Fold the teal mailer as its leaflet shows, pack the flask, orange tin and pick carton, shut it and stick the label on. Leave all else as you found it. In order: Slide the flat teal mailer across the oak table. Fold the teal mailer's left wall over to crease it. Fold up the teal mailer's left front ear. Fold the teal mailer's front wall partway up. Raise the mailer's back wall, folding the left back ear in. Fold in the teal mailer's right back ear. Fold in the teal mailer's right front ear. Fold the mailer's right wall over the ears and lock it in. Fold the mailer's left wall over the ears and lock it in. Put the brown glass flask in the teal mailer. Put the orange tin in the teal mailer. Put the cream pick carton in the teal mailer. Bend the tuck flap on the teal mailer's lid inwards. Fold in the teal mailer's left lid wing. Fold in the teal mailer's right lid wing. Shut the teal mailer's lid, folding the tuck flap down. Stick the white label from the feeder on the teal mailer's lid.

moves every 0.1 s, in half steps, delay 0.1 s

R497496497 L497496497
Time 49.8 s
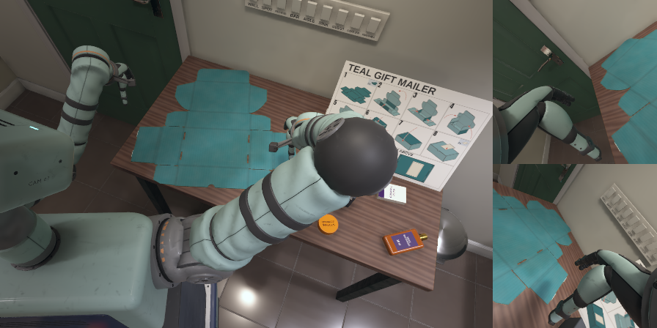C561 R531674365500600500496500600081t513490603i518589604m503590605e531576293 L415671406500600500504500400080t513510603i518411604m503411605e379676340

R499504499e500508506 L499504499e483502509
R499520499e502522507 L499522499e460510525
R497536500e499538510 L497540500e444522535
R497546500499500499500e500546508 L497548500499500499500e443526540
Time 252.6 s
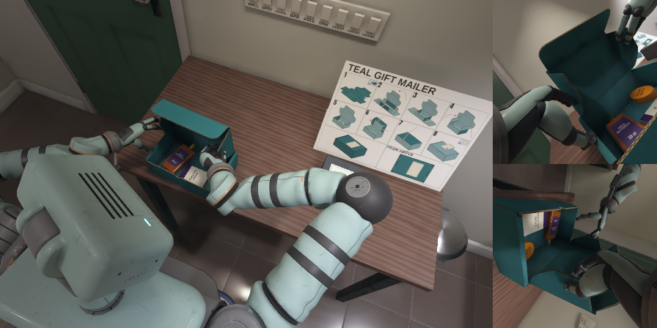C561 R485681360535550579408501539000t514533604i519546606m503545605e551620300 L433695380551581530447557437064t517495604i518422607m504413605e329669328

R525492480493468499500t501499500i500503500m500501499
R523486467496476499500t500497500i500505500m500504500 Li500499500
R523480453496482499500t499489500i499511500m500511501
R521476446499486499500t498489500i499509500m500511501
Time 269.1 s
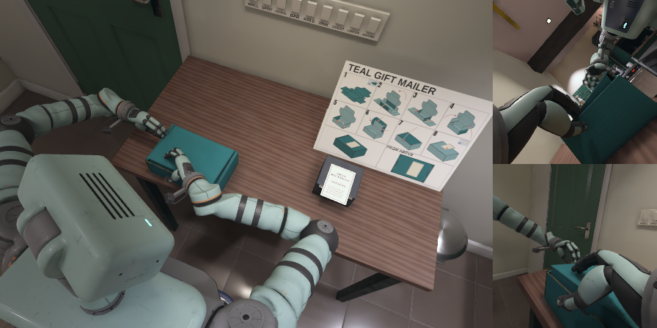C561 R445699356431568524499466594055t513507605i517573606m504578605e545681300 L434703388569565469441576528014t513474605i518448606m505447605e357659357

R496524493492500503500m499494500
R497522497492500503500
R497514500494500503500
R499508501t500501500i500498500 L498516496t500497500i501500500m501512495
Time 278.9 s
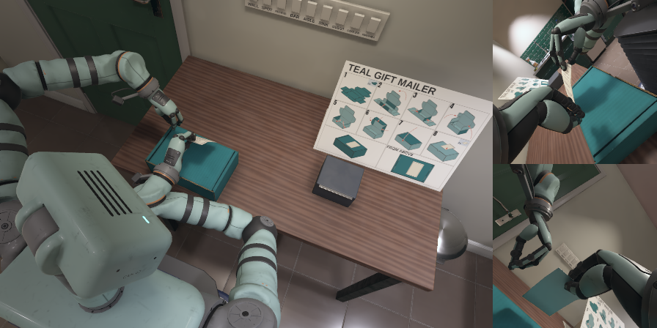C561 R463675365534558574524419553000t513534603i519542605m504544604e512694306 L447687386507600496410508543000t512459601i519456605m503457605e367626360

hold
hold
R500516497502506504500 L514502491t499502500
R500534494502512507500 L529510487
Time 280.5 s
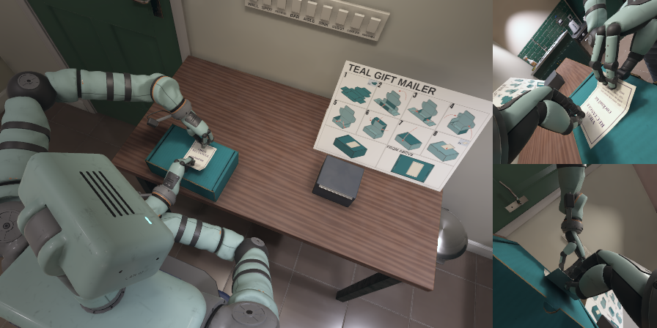C561 R460696358535565568534424555000t514533604i519541605m504544604e506707295 L469698377508600496410509543000t512460601i520456606m503457605e382632365

Rt501503499i499498499m500499500 L501510499
Rt500499500i500501500m500501500 L499504499
Ri500501500m500501500
Rt500498500i501502500m500502500 Lm501500500
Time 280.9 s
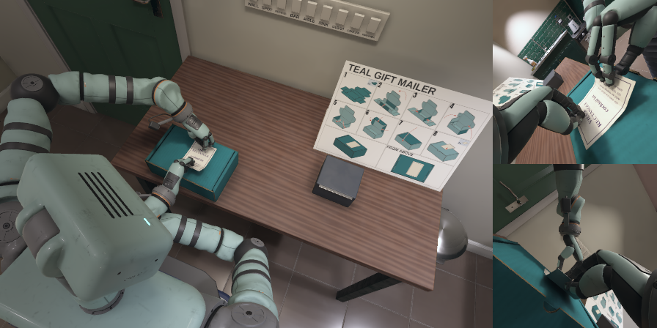C561 R460696358535565568534424555000t514532604i519542605m504544605e506706295 L469700377508600497410509543000t512460601i520457605m503457605e383633365

Rt500497500i501503500m500503500
Rt500493500i501508500m500507500
Rt500486500i500514500m500512500
Rt500484500m500511500
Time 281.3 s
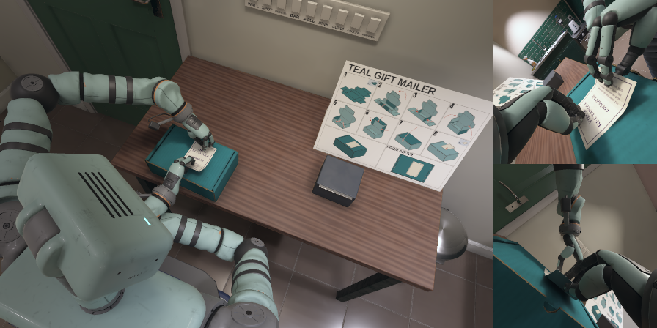C561 R460696358535565568534424555005t513529604i520546605m504548605e506707295 L469700377508600496410509543000t512461601i520457605m504457605e383633365

Rt500486500i498509501
Rt500490500
hold
Ri499500500
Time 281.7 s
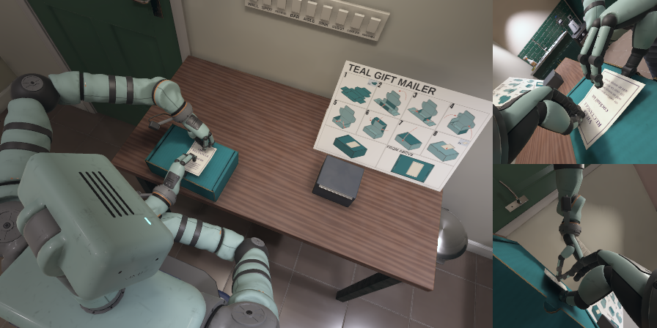C561 R461696358535565568534424555031t513514604i519559606m504558605e506706295 L469700377508600496410509543000t512461601i520457605m504457605e383633365

Rt500498500
Rt499500500
Rt499501500
R500498497t499502501i500502500m499503501
R497498486t500503501 L499506499m499500500
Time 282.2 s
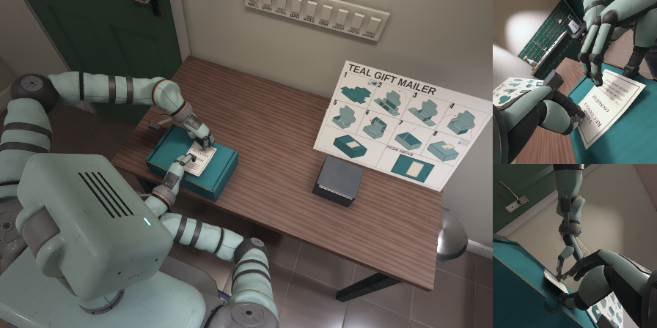C561 R460696358535565568534424555033t512513604i518559606m504559605e506707295 L469700377508600496410509543000t512461601i520457605m504457605e383633365

R491496475t500504500m500502500 L499508499
R488492469 L499508499
R491488472497498500500e493504496 L499510499
R502474477493494499500t500501500
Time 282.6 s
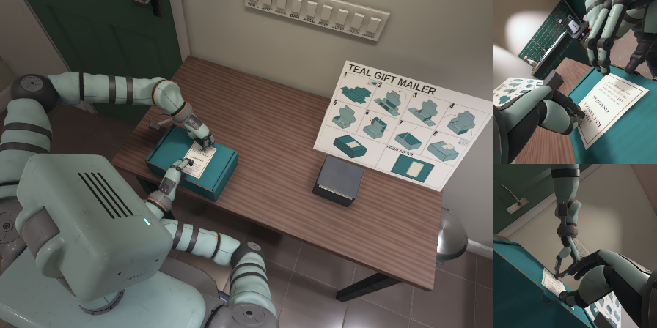C561 R458695352534565568534424556031t512517604i518561606m504561605e503709293 L469700376509600497410509543000t512461601i519457605m503458604e383633365

R517458483489490500500 L499508499
R539456491484486502500 L497496494
R558460497482482505500 L493484487
R572466500480482506500e574486501 L489484473
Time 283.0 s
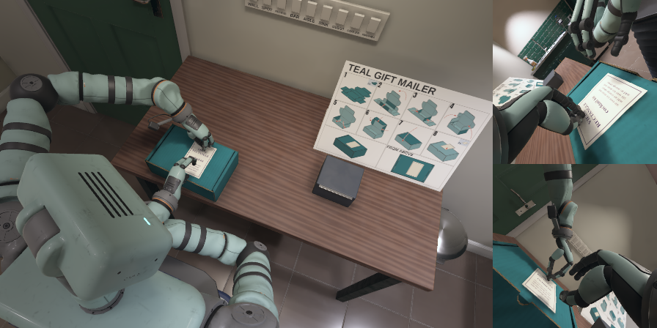C561 R465687350526573563528432568031t512518604i518561606m504561605e510708293 L468699376508600496410509543000t512461601i520456605m503457604e381632365

R581470500482482505500 L486494462m501500500
R582474504482482505500 L488510472i499501500
R582478509482482505500 L494520486
R582484518482482505500e596464486 L498514496
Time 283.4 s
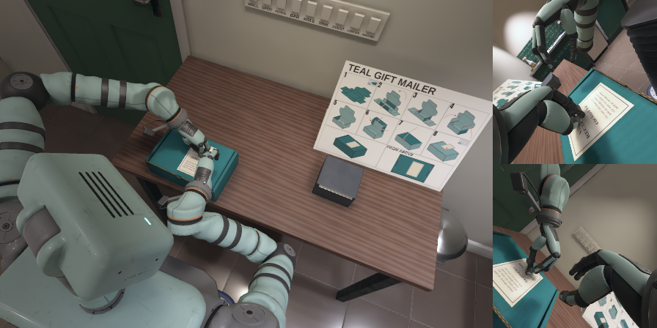C561 R480683351515582555521443579031t512518604i518561606m504561605e524705292 L466700371508600497410509543000t512461601i519456606m504457605e379630364

R580486524482482505500e600452485 L498508496
R580488526480482503500 L496496493
R574488524482482502500 L491484486
R544488512490490502500 L487482473
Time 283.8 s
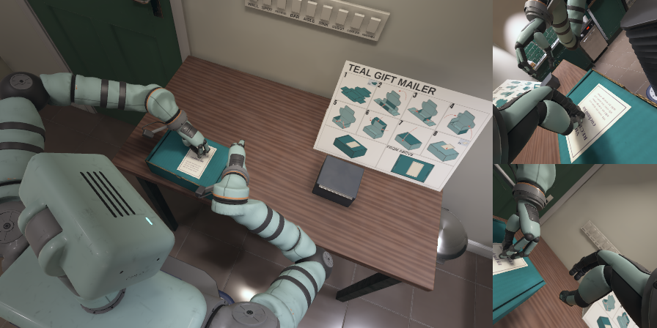C561 R500680356505590543509457590031t512518604i518561606m504561605e548693286 L466699369508600497410509542000t512461601i519456606m504457605e377630364

L484492462
R500496497500500500500 L488510472
R499498499 L493522487
L497516497
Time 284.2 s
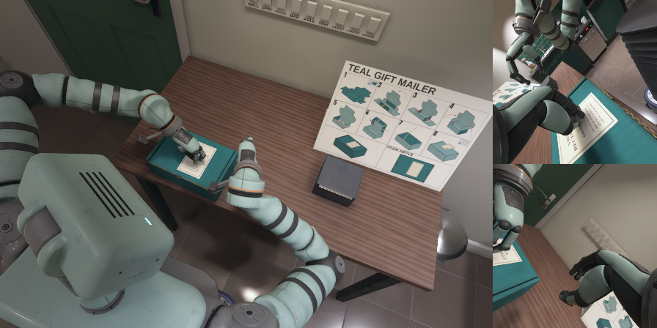C561 R501679357504591542508458590031t512518604i518561606m504561605e550692285 L463700364508600497410509543000t512461601i519456606m504457605e375629363

L499508499
L497494494
L493482487
L487482473
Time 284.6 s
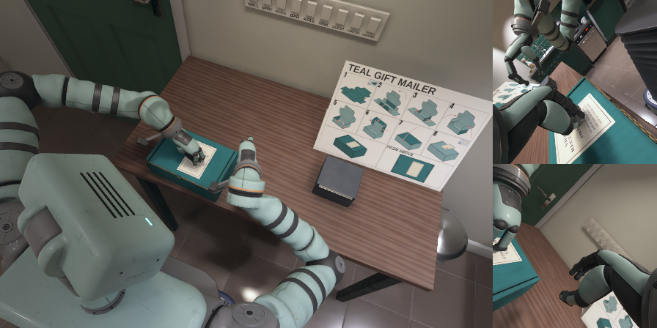C561 R502680357504591542508458590031t512518604i518561606m504561605e550692285 L463700363508600497410509543000t512461601i519456606m504457605e375629363

L484494462
L488510472
L495522487
L498516496m499500500
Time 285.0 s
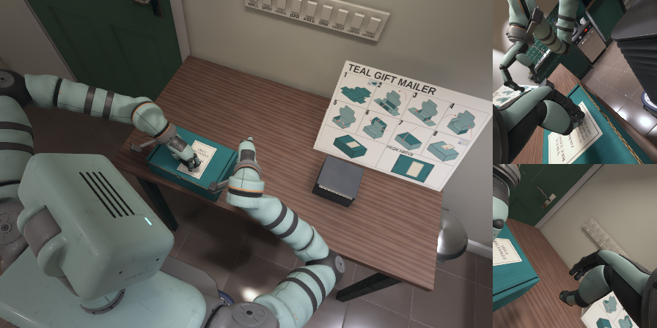C561 R501680357504591542508458590031t512518604i518561606m504561605e550692285 L460700358508600497410509543000t512461601i519457605m504457604e372627362

L499504499500500500500
L497482500
L492454503499500499500t500501500
L473440513497496494500t500506501i500497500m500496501
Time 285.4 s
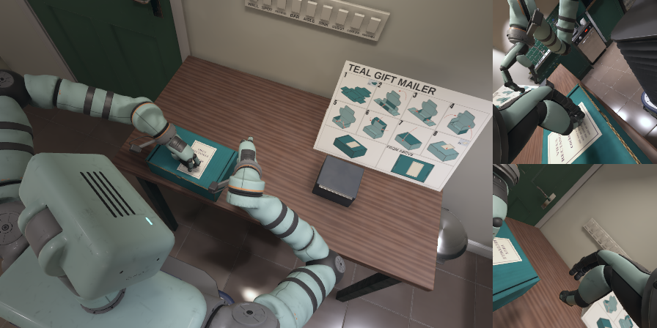C561 R502680357504591542508458590031t512518604i518561606m504561605e550692285 L460696358509600496410510542000t511461601i519456606m503457605e370625360

L448446525497492492500t500515502i501490501m500490501
L427454536497490486500t500520502i501486501m500489501
L416458544494490483500i500488500m501488500
L413460547494488483500
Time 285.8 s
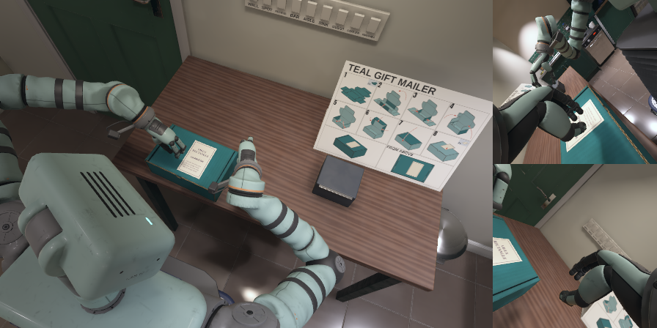C561 R501680357504591542508458590031t512518604i518561606m504561605e550692285 L445686366519598494409520536021t511479603i520444606m503446606e353626352

L413462547494488483500t500503500i499497499
L413460547494488483500t501500501m500498500
L420462543493488485500
L451476525496494490500i499500500
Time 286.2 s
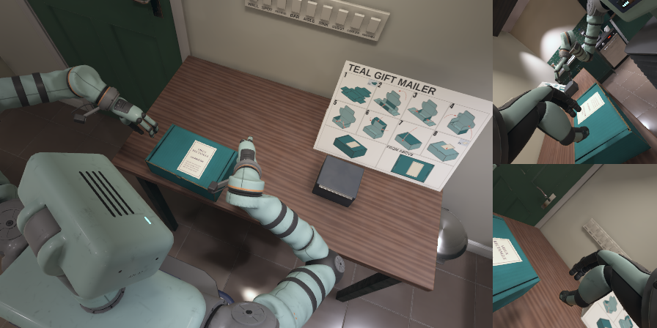C561 R501680357504591542508458590031t512518604i518561606m504561605e550692285 L429678375531595492409532527028t512482604i519441605m504441605e342627344

L485492507
Lt501499501
L503498497
hold
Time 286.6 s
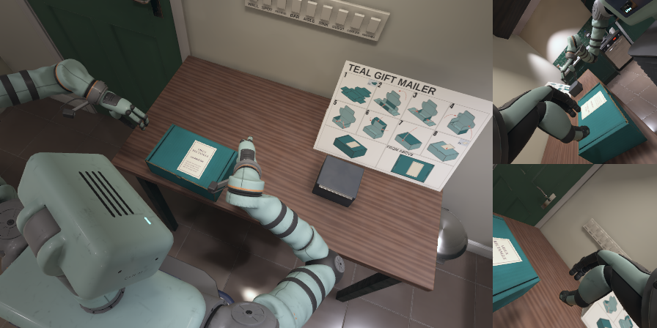C561 R502680357504591542508458590031t512518604i518561606m504561605e550692285 L425677378534594491410535525027t513481605i518441605m503441605e339627341

hold
hold
R500496497 L503498497
hold
hold
